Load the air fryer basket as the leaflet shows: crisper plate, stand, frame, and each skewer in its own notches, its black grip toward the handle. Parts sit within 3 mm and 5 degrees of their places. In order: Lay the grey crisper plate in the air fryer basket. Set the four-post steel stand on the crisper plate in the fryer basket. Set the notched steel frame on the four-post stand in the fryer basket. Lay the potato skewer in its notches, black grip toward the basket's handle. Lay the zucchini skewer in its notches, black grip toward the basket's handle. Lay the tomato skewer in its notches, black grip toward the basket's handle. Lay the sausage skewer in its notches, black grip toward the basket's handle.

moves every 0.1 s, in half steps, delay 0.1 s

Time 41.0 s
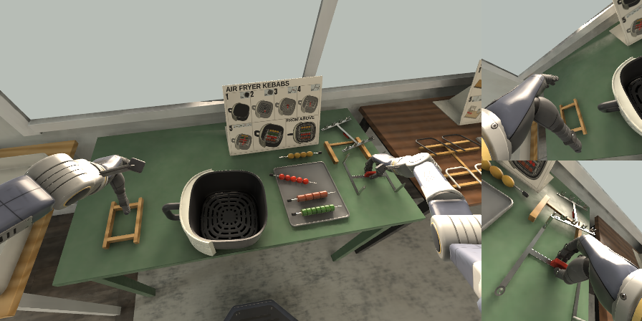C553 R635689371500600500493500600009t515534625i524558626m506559626r490540566l479539560e611611279 L425626319500600500531500405096t517530615i523378616m504377622r486378616l466383593e397550228

Rt500503499i500497499m500499499
Rt500508497i499496498m500498498r500500499l500500499
Rt501514496i499495498m500497498r500500497l501500497
Rt501515496i499494498m500496498
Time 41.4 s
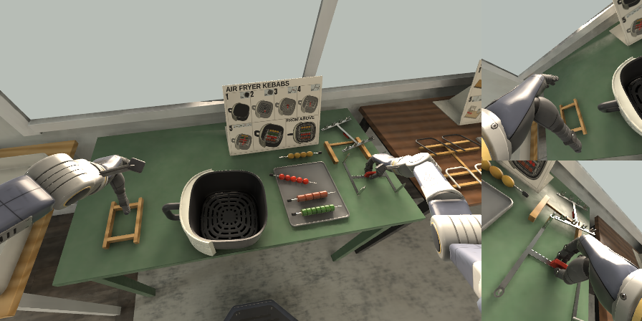C553 R635689371500600500493500600008t515534624i524557626m506558625r490540565l478539559e611611279 L425626319500600500531500405096t517530615i523378616m504377622r486378616l466383593e397550228

Rt501513496i499493498r500500497l501501497
R500496500r500500497
R500488500m499495498l500500498
R495468498r500500497l500500498
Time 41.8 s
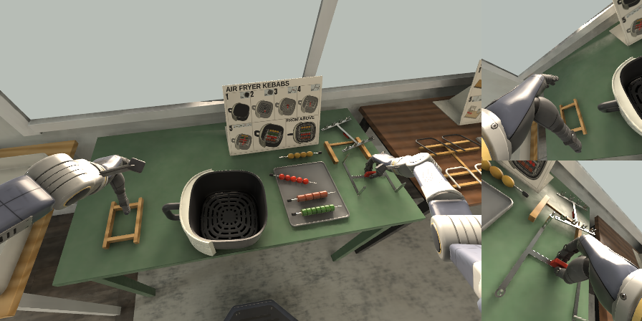C553 R635689371499600500493500600007t515535624i524557626m507558625r490540561l479540555e612612279 L425626319500600500531500405096t517530615i523378616m504377622r486378616l466383593e397550228

R482442492
R462428484t502512496i498493497r500501497l500501498e523524447
R435434475e512528446
R407442469e496534450
